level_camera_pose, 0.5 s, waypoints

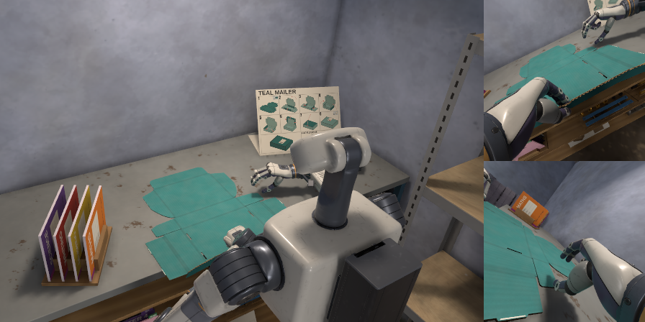R 150 1034 1443, -68 73 -11, -72 -69 -12, 49, tips 15 15 125, 24 78 125, 6 79 125, -10 41 66, -22 39 59. L 91 1056 1111, 20 94 29, 47 16 -87, 0, tips 14 -41 124, 23 -53 125, 6 -53 124, -10 -42 63, -20 -39 55. Base. Camera 1923, 4 54 84, 100 -8 0
R538758611432573489428431488049t500500500i500500500m500500500r500500500l500500500 L523764528520594529547516413000t500500500i500500500m500500500r500500500l500500500 B500500500

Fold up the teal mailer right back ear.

R538761610433573488428431487049 L522764526520594528547516413000t507459475i497519490m498517490r500500497l500499497
